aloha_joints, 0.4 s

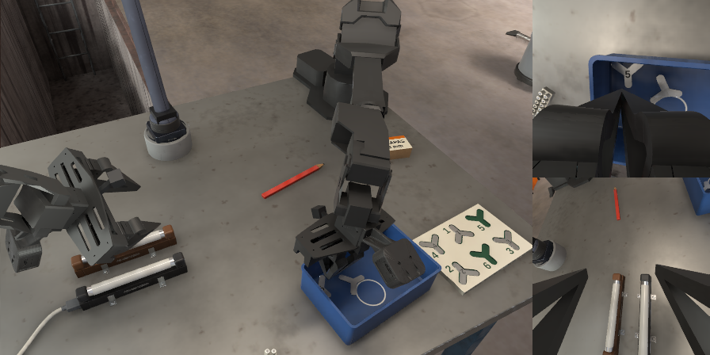R joints 32 4 109 50 66 106, 313 -142 168, -24 68 -70, 96 4 -29, 66. L joints 41 49 45 6 81 42, 488 70 62, 1 -15 -99, -2 99 -15, 0. Camera 740 -198 598, -62 38 -69, 52 85 0
[0.713, 0.851, 0.779, 0.111, 1.408, 0.725, 0.00, 0.563, 0.066, 1.894, 0.875, 1.147, 1.847, 1.00]

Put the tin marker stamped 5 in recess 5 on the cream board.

[0.715, 0.883, 0.835, 0.112, 1.328, 0.721, 0.00, 0.563, 0.066, 1.894, 0.875, 1.147, 1.847, 1.00]
